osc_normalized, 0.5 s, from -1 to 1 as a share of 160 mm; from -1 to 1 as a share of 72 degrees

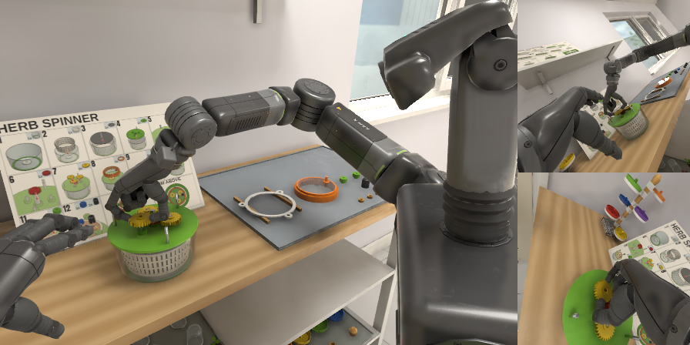R 576 -62 114, 0 0 -100, 94 33 0, 21, tips 17 22 106, 17 71 108, 7 45 63, -10 42 56, -22 42 51. L 503 158 181, 15 -75 -64, -12 63 -77, 96, tips 15 12 123, 21 -106 124, 4 -106 125, -13 -107 122, -28 -104 102. Base. Camera 182 385 467, 30 -86 -40, -94 -34 2

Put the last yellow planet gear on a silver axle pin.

[0.009, 0.004, -0.064, 0.000, 0.000, 0.000, 0.88, 0.000, 0.000, 0.000, 0.000, 0.000, 0.000, 0.000, 0.000, 0.000, 0.000, 0.000, 0.000, 0.000, 0.000, 0.000, 0.000, 0.000, 0.000, 0.000, 0.000, 0.000, -1.00, 0.000, 0.000, 0.000, 0.000, 0.000, 0.000, 0.000, 0.000, 0.000, 0.000, 0.000, 0.000, 0.000, 0.000, 0.000, 0.000, 0.000, 0.000]
